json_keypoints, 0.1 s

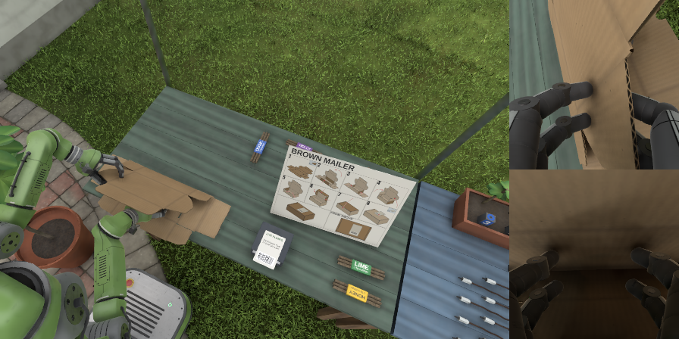R 459 -32 30, 75 2 -66, -1 100 1, 72, tips 18 -43 147, 18 45 147, -18 43 146, -18 -43 147. L 460 110 105, 20 -64 -74, -84 27 -46, 0, tips 18 7 140, 18 -9 140, -18 -10 140, -18 6 139. Base. Camera 201 -523 1079, 45 17 -88, 42 -91 3
{"right": {"points": [368.6, -34.2, 108.6, 459.8, -78.4, 29.5, 458.6, 13.6, 30.3], "thumb": [18.2, -42.6, 147.2], "index": [18.4, 45.3, 147.2], "middle": [-18.4, 42.7, 146.4], "ring": [-18.4, -43.0, 147.0]}, "left": {"points": [435.8, 186.4, 194.4, 451.4, 112.6, 100.5, 468.3, 107.1, 109.7], "thumb": [18.5, 7.1, 140.3], "index": [18.4, -9.0, 140.1], "middle": [-18.4, -9.8, 140.4], "ring": [-18.4, 5.8, 139.5]}, "base": [0.0, 0.0, 0.000]}

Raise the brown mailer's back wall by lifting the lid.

{"right": {"points": [368.7, -35.0, 101.9, 459.3, -80.1, 22.8, 458.5, 11.5, 22.8], "thumb": [18.8, -39.6, 147.2], "index": [18.4, 47.6, 147.6], "middle": [-18.4, 42.6, 146.3], "ring": [-18.4, -43.1, 146.6]}, "left": {"points": [479.8, 187.7, 212.7, 485.7, 108.8, 121.9, 504.4, 105.5, 128.1], "thumb": [18.4, -1.4, 135.5], "index": [18.4, 3.3, 134.0], "middle": [-18.4, 9.9, 129.8], "ring": [-18.4, -14.1, 127.6]}}
